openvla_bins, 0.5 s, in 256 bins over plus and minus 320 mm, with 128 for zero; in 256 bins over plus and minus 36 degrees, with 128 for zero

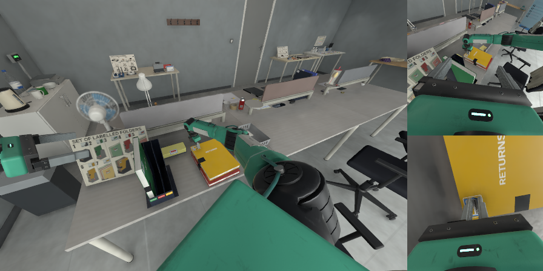R -42 82 1029, 21 75 63, 46 49 -74, 13. L -367 25 391, 60 -18 78, 77 40 -50, 110. Base. Camera 792, 0 -77 -64

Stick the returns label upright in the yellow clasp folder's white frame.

131 128 123 128 128 128 30 128 128 128 128 128 128 255 128 128 128
